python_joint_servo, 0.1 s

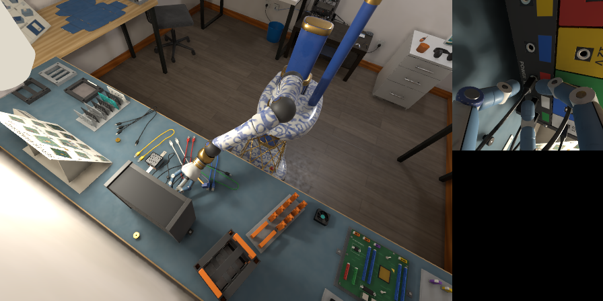R joints -9 65 -44 90 157 33 -93, 745 -255 72, 82 -31 -48, 23 -60 77, 23, tips 0 -20 146, 17 10 146, -17 10 147. Torso joints 515. Base. Camera 962 40 953, -49 -18 -85, -45 89 7
arm.servo_j([-0.154, 1.137, -0.766, 1.577, 2.732, 0.574, -1.627])
arm.gripper.move(0.023)
arm.move_thumb(0.000, -0.020, 0.146)
arm.move_index(0.017, 0.010, 0.146)
arm.move_middle(-0.017, 0.010, 0.147)
torso.move(0.515)
base.move(0.000, 0.000, 0.000)

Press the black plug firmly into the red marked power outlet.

arm.servo_j([-0.146, 1.148, -0.762, 1.554, 2.731, 0.566, -1.622])
arm.move_thumb(0.000, -0.019, 0.147)
arm.move_index(0.017, 0.009, 0.146)
arm.move_middle(-0.017, 0.010, 0.146)
